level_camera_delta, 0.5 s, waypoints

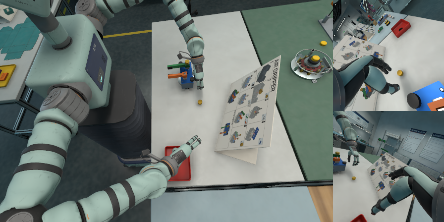R -2 628 178, 12 85 51, 87 -34 36, 81, tips 13 -10 103, 18 89 104, 3 90 105. L 77 738 534, -1 100 1, -24 -1 97, 41, tips 13 -13 104, 18 -66 106, 4 -66 105. Base. Camera 1714, -10 88 46, 99 12 0

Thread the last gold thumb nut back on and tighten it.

R501501499 L516563444500444499501t500501500i500500499m500500500 B500500500
